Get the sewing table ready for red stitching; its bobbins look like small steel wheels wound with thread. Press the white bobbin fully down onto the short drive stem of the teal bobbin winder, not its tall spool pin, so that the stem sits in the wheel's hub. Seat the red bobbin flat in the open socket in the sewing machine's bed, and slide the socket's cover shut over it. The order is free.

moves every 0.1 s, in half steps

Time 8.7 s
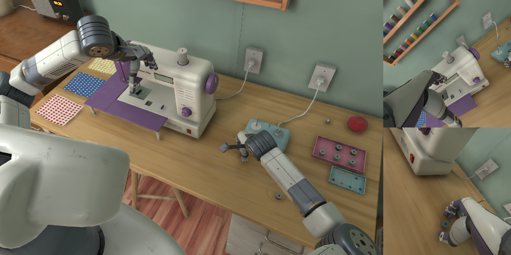C550 R536709389500600500496500600038t515520625i524573625m506573625r490540566l479539560e573658290 L457632409500600500454500411096t515512623i521394624m504394625r487393622l472396602e371621386

R501498498t500506500i500496500m500495500
hold
Rt500505500i500496500m500494500
Rt500505500i500496500m500495500
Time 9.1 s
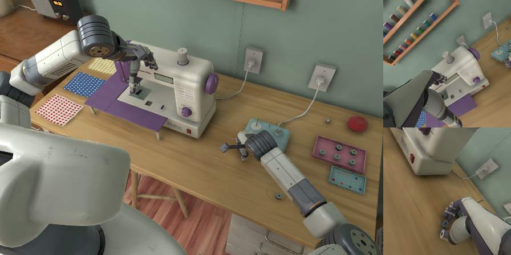C550 R536709389500600500496500600027t515526625i524569625m506568626r490540566l479539560e573658290 L457632409500600500454500411096t515512623i521394624m504394625r487393622l472396602e371621386

Rt500505500i500496500m500495500
Rt500505500i500496500m500495500
Rt500505500i500496500m500495500
Rt500505500i500496500m500495500
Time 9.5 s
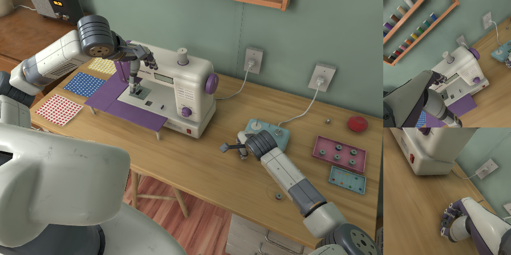C550 R536709389500600500496500600016t515531625i524564625m506562626r490540566l479539560e573658290 L457632409500600500454500411096t515512623i521394624m504394625r487393622l472396602e371621386

Rt500503500i500495500m500497500
Rt500500499i500495500m500500499
Rt500503499i500499500m500498499
Rt500510497i500499499m500495498r500500499l500500499
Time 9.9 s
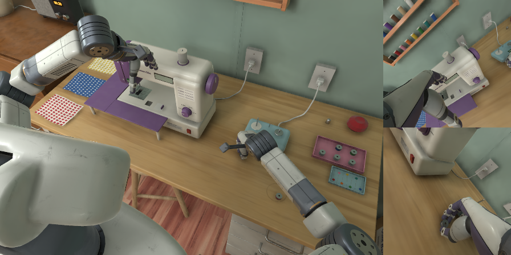C550 R536709389500600500496500600015t515531625i524561626m506561625r490540566l479539560e573658290 L457632409500600500454500411096t515512623i521394624m504394625r487393622l472396602e371621386

Rt501515496i499497498m500493498r500500497l501500497
Ri499495498
Rm500493497r500500497l501501497
Rm500492497r500500497l501501497
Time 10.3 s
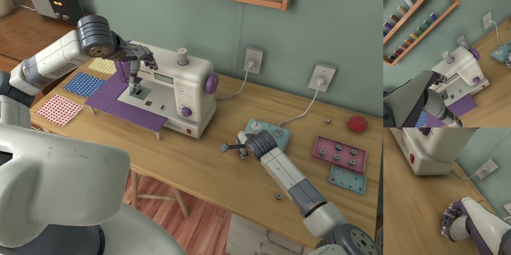C550 R536709389500600500496500600013t515534624i524561625m506561626r490540563l479539557e573658290 L457632409500600500454500411096t515512623i521394624m504394625r487393622l472396602e371621386

hold
Rt501513496i499494498r500500497l500500498
Rm499492497r500500497l500500498
Rl500500498
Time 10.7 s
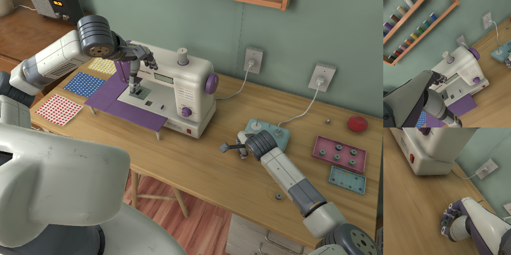C550 R536709389500600500496500600012t515533624i524561625m506561626r490540559l479540554e573658290 L457632409500600500454500411096t515512623i521394624m504394625r487393622l472396602e371621386

R502488501t501514496r500501497l500501498
R503466503500506500500
R511436505500512500500t501515495l500501499e506484508
R518410509500518500500i499494498m500492496r500501499l500501499
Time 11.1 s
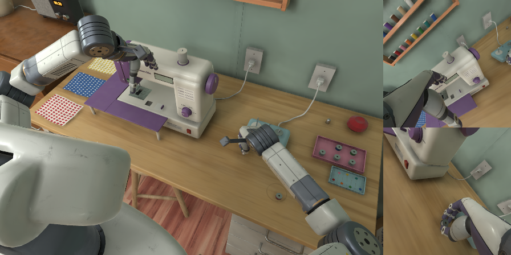C550 R537701389500600500502500600012t515534624i524561625m506561626r490541557l478541552e574656290 L457632409500600500454500411096t515512623i521394624m504394625r487393622l472396602e371621386

R535400515500522500500
R555404527500526500500t501515495i499493498m500491496r499502499
R577426537500526500500
R594456543498526499500t501516495
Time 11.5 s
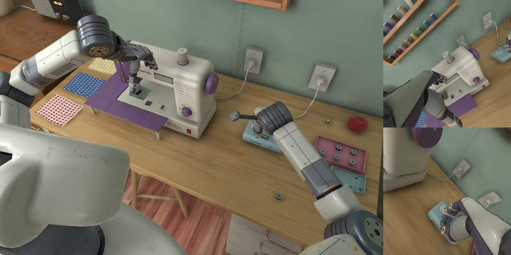C550 R549684395499600500519500598012t515534624i524561625m506561626r490543556l478542551e576649294 L457632409500600500454500411096t515512623i521394624m504394625r487393622l472396602e371621386

R600486545498522499500
R594510543501518498500
R580530535502514499500
R559542528
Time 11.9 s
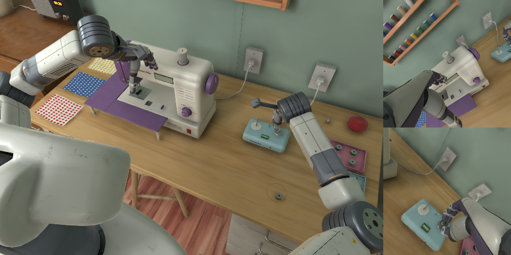C550 R567686403500600500530500595012t515534624i524561625m506561626r490543556l478542551e575646298 L457632409500600500454500411096t515512623i521394624m504394625r487393622l472396602e371621386

R539540518
R518524509
R508510502
R500504500
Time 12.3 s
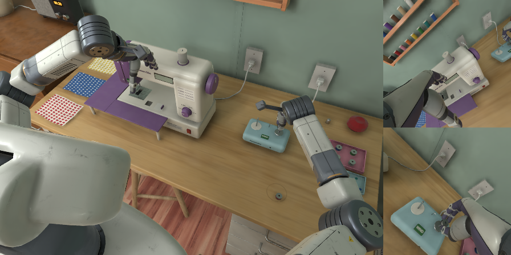C550 R571691405500600500530500595012t515534624i524561625m506561626r490543556l478542551e574647299 L457632409500600500454500411096t515512623i521394624m504394625r487393622l472396602e371621386

hold
hold
hold
R501506498t503523491i498489496m499488494
R499512496t503525490i498488496m499487494
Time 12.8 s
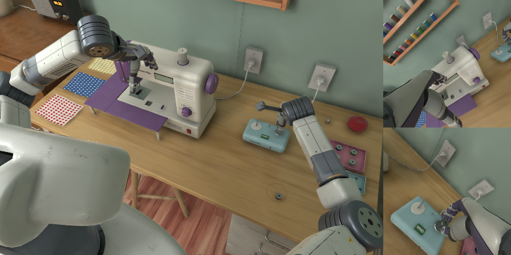C550 R571691405500600500530500595011t516534624i524561625m506561625r490543556l478542551e574647299 L457632409500600500454500411096t515512623i521394624m504394625r487393622l472396602e371621386

R501514498
R500514500t503525490i497488496m499487494
R500512500
R500512500t502518494i498492497m500490496
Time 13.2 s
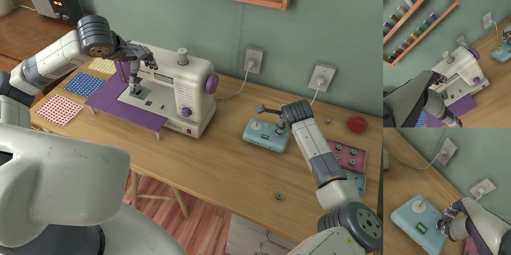C550 R571694404500600501530500595011t516534624i524561625m505560625r490543556l478542551e574648298 L457632409500600500454500411096t515512623i521394624m504394625r487393622l472396602e371621386

R500514500i498491497e494512500
R500518500t502521492i498489496m500489495
R500518500t502524491i498488496m500488495
R500516500t502525490m500487495
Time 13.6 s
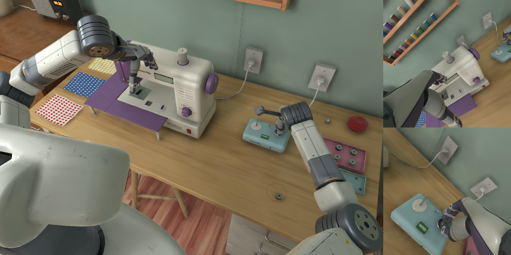C550 R571696404500600501530499595011t516534624i524561625m506560625r490543556l478542551e573650298 L457632409500600500454500411096t515512623i521394624m504394625r487393622l472396602e371621386

R500514500
Rm499487494
hold
hold
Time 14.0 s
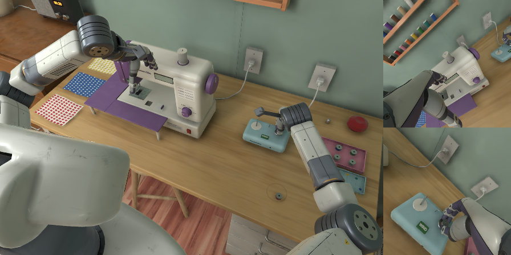C550 R571697404500600501530499595011t516534624i524560625m506560625r490543556l478542551e573650298 L457632409500600500454500411096t515512623i521394624m504394625r487393622l472396602e371621386

hold
R500502500t501513496i499494498m500493497
Rt500499500i500499500m501500500
R500498500t500498500i500502500m500502500
R498494499t500496500i500504500m500504500
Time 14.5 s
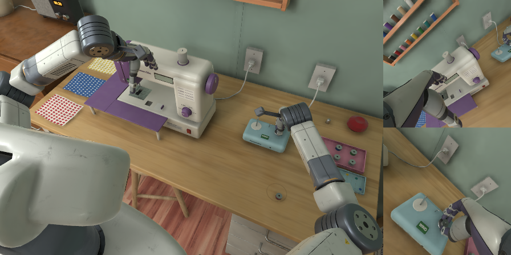C550 R571697404500600500530500595015t516532625i524562625m506562626r490543556l478542551e573650298 L457632409500600500454500411096t515512623i521394624m504394625r487393622l472396602e371621386

R499482498t500493500i500508500m500508500r500499502l500499501
R498472493i500508500m500508499r501497503l500499504
R494476482i500503500m500504500r500498506l500499503
R493490473t499499500r500499504l501499505
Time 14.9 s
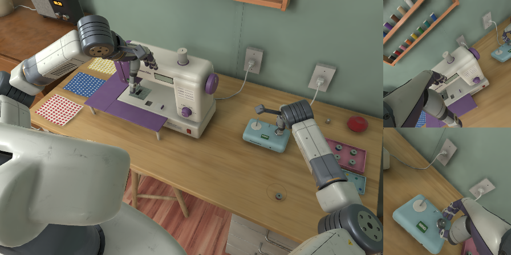C550 R570693403500600501530499595028t516526625i524569625m506569625r490541558l478541553e574649297 L457632409500600500454500411096t515512623i521394624m504394625r487393622l472396602e371621386

R494502476m500499500
R495510486r500500502l500500503
R499518496r500500502l500500502
R498522499r500500502
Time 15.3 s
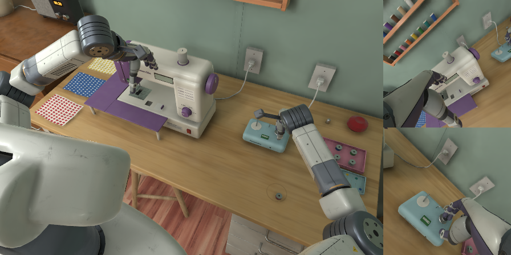C550 R569694400500600501530499595028t515525625i524568625m506568625r490540563l478540558e576649294 L457632409500600500454500411096t515512623i521394624m504394625r487393622l472396602e371621386

R500522500r500500502
R499528498r500500502l501500501
R501528498496500501500i500502501m500501501r500500502
Rl501499501
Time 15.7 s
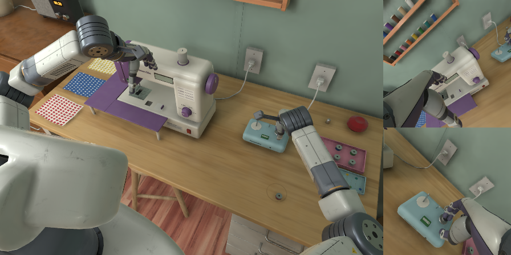C550 R569694400500600503531497595026t515525625i524566624m506567624r490540565l479540559e575650294 L457632409500600500454500411096t515512623i521394624m504394625r487393622l472396602e371621386

Ri500503502
R499528496i500504502
Rm501503502
R501524496i501505502
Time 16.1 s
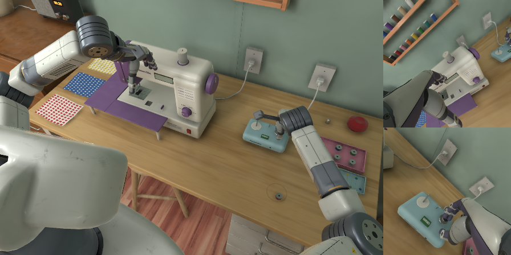C550 R569694400500600503531497595026t515525625i523566625m506567625r490540566l479539560e575650294 L457632409500600500454500411096t515512623i521394624m504394625r487393622l472396602e371621386

R501516496
R501510498i501505501m500503501
R501504498i501505501
R500488500i501505500
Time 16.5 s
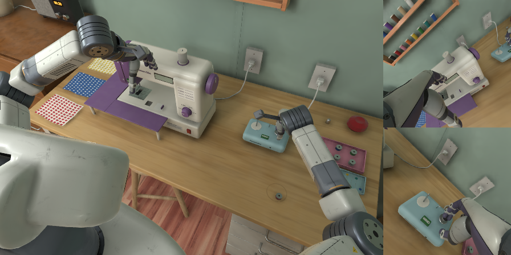C550 R569694399500600501531499595028t515525625i524568626m507569626r490540566l479539560e576649294 L457632409500600500454500411096t515512623i521394624m504394625r487393622l472396602e371621386

R500466500
R505434497i500500499m500499500
R513408489i499497500
R527400474i499497500e523462483
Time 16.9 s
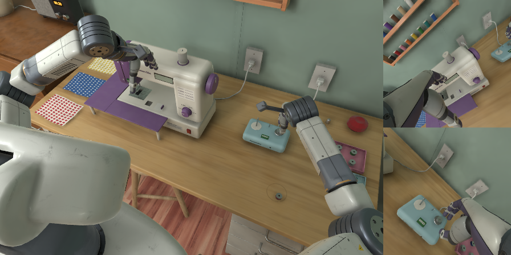C550 R570683399500600500530500595029t515525625i524571626m506569626r490540566l479539560e578644294 L457632410500600500454500411096t515512623i521394624m504394625r487393622l472396602e371621386

R545408456e530464464
R561426442e535468447
R569438433e535470439
R564452438e527478443
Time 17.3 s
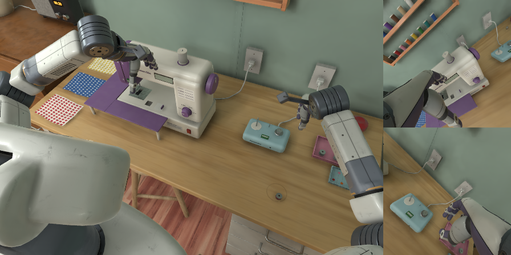C550 R581667388500600500530500595028t515525625i523569626m506569626r490540566l479539560e584638285 L457632409500600500454500411096t515512623i521394624m504394625r487393622l472396602e371621386

R550466451
R530480471
hold
hold
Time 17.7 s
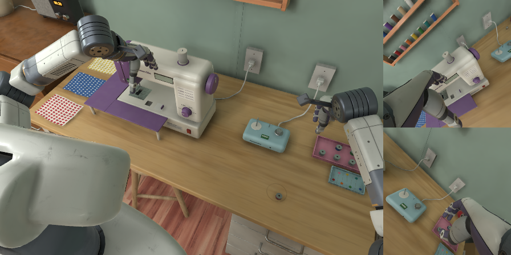C550 R588662381500600500530500595028t515525625i523569626m506569626r490540566l479539560e587635278 L457632409500600500454500411096t515512623i521394624m504394625r487393622l472396602e371621386

hold
R500500500
hold
Li499500500m500507500r500502500
Li497500500m500533494r500520501l501508504
Li495500500m501556473r501552487l503537506
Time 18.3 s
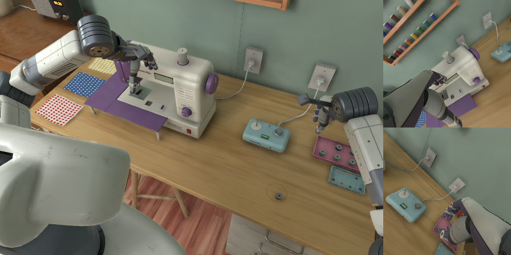C550 R588662381500600500530500595028t515525625i523569626m506569626r490540566l479539560e587635278 L457632409500600500454500411096t515512623i520394624m504405625r488398622l472397603e371621386

Li495500500m502551457r502563458l507561486
Lm502529460r502543447l506555457
Lr502515460l505527453
Lm500503491r501501486
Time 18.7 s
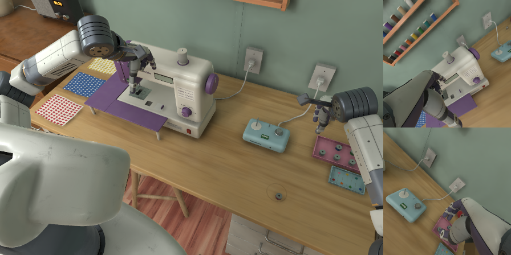C550 R588662381500600500530500595028t515525625i523569626m506569626r490540566l479539560e587635278 L457632409500600500454500411072t515512623i515395624m506456580r490460572l479462570e371621386

Lm500500494r500500498l500499493
Lr500500498l500500498
L510502494499500498500t500489502i500517502r500500496l500500498
L527506482497502495500
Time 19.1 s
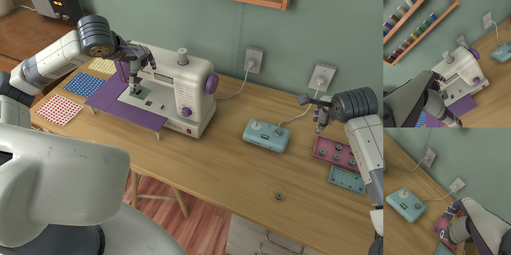C550 R588662381500600500530500595028t515525625i523569626m506569626r490540566l479539560e587635278 L457632409500600500454500411072t515512623i515395624m506456574r490460569l479461561e371621386

L552514468494502492500t500487501i500515501
L576522456493504488500t500490500i500510500
L588530447491504485500t500491500i500510500
L594534442490504483500t500490500i500511500
